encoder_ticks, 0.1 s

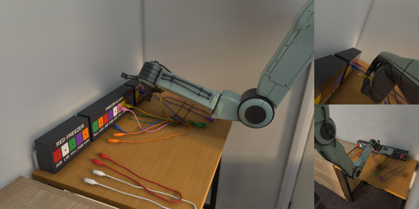R joints -9 15 93 -56 -89 85, 656 -101 59, 30 -29 -91, 12 -93 34, 0, tips 23 43 128, 25 66 130, 8 55 75, -14 52 68. Torso joints 620. Camera 131 798 494, 44 -80 -41, -88 -48 0
1944,2221,3103,1406,1033,3017,0,23,43,128,25,66,130,8,55,75,-14,52,68,620

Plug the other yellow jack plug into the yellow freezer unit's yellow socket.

1950,2256,3027,1385,1035,3062,0,25,53,124,27,57,125,8,55,75,-14,52,68,620
